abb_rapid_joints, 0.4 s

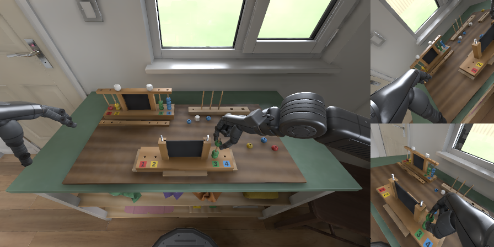R joints 89 61 -71 132 77 -63 59, 414 -112 133, -14 34 -93, 93 36 -1, 9, tips 15 30 124, 15 65 125, 6 44 67, -10 42 60, -22 40 54. L joints 112 93 -69 133 97 -82 27, 355 333 223, 0 0 -100, -97 26 0, 96, tips 15 12 123, 21 -106 124, 4 -106 125, -13 -107 122, -28 -104 102. Torso joints 185. Base. Head 0 37. Camera 158 1 488, 69 0 -72, 0 -100 0
T_ROB_R: MoveAbsJ [88.9,61.3,-70.9,131.7,76.6,-62.7,59.0], vmax, fine, tool0;
T_ROB_R: g_MoveTo 8.9;
T_ROB_R: Set_thumb [15.0,30.4,123.9];
T_ROB_R: Set_index [15.3,64.5,125.1];
T_ROB_R: Set_middle [6.3,44.0,67.3];
T_ROB_R: Set_ring [-9.7,41.9,60.0];
T_ROB_R: Set_little [-21.6,40.0,54.2];
T_ROB_L: MoveAbsJ [112.4,93.5,-68.9,133.0,96.7,-82.3,27.1], vmax, fine, tool0;
T_ROB_L: g_MoveTo 96.0;
T_ROB_L: Set_thumb [15.1,12.0,123.1];
T_ROB_L: Set_index [21.1,-105.7,124.2];
T_ROB_L: Set_middle [4.0,-106.2,125.3];
T_ROB_L: Set_ring [-12.5,-106.9,121.6];
T_ROB_L: Set_little [-28.1,-104.4,102.2];
Set_torso [185.2];
Set_base [0.0,0.0,0.0];
Set_head [-0.1,37.1];

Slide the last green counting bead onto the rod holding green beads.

T_ROB_R: MoveAbsJ [83.7,61.9,-73.2,132.4,69.7,-58.8,59.3], vmax, fine, tool0;
T_ROB_R: g_MoveTo 0.0;
T_ROB_R: Set_thumb [15.0,33.5,123.1];
T_ROB_R: Set_index [15.6,60.9,124.3];
T_ROB_R: Set_middle [6.2,44.1,67.6];
T_ROB_R: Set_ring [-9.7,41.9,59.6];
T_ROB_R: Set_little [-21.3,39.9,54.2];
Set_base [0.1,-0.1,0.0];
